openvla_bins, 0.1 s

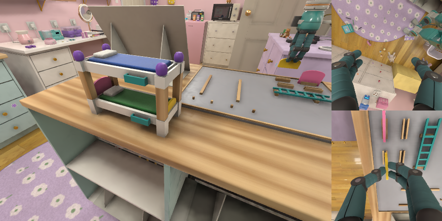R 480 -201 550, 1 82 57, -37 53 -76, 1, tips 0 -9 145, 12 9 146, -12 9 146. L -409 100 -213, 0 82 57, 100 4 -6, 112, tips 0 66 145, 12 -64 147, -12 -64 147. Base. Head -46 35. Camera 1057, 0 -82 -57

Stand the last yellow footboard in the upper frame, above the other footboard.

117 118 113 126 120 123 0 128 128 128 128 128 128 128 128 128 128 128 128 128 128 128 228 128 128 128 128 128 128 128 128 128 128 128 128 128 128
